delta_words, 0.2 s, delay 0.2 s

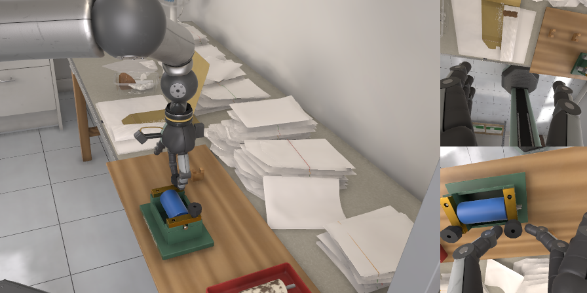R -60 611 839, 0 100 -1, -37 1 93, 35, tips 0 -27 145, 23 102 129, 0 26 146, -23 98 133. L -217 405 1176, 0 100 0, 48 0 -88, 126, tips 0 76 145, 23 -74 147, 0 -74 147, -23 -74 147. Base. Camera 726, 3 53 85, 100 -6 0

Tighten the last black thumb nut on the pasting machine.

R near 1 ccw 49 tipleft 1 close 1t500501500i500500500m500499500r500505495 L down 1 B500500500
